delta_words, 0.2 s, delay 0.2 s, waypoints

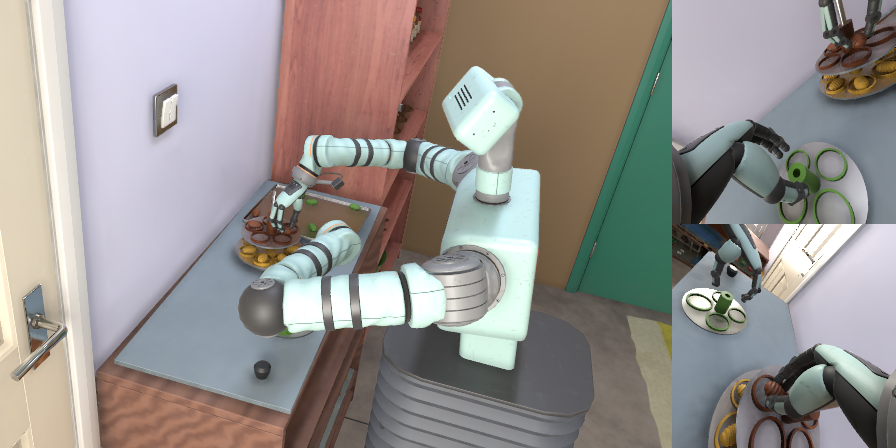R -23 828 1393, 1 100 -1, -77 1 -63, 16, tips 13 24 105, 18 52 105, 3 52 105. L 2 863 1179, 3 99 14, 97 0 -23, 45, tips 13 -10 104, 18 -68 105, 3 -68 105. Base. Camera 948, 6 50 86, 99 -12 0

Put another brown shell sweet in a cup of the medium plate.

R left 5 down 18 near 6 ccw 1 close 15t501508498i499495499m500498499 L right 1 tipaway 0t500501500i500500500m500501500 B500500500
